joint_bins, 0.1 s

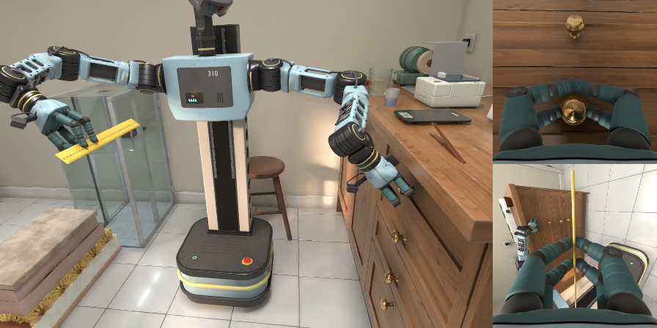R joints 117 48 -123 74 -20 69 -81, 560 -179 332, 3 76 -64, -3 -64 -76, 0, tips 19 -7 131, 19 6 131, -19 6 131, -19 -7 131. L joints 70 73 -84 87 41 -91 20, 467 603 154, 0 71 -70, -100 -1 0, 0, tips 19 5 109, 19 -8 109, -19 -14 111, -19 13 110. Torso joints 547. Camera 1192 321 553, -91 -16 -39, -15 99 -5

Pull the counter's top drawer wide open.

128 128 128 128 128 128 128 0 128 128 128 128 128 128 128 128 128 128 128 128 127 123 130 137 130 118 136 1 128 128 128 128 128 128 128 128 128 128 128 128 128
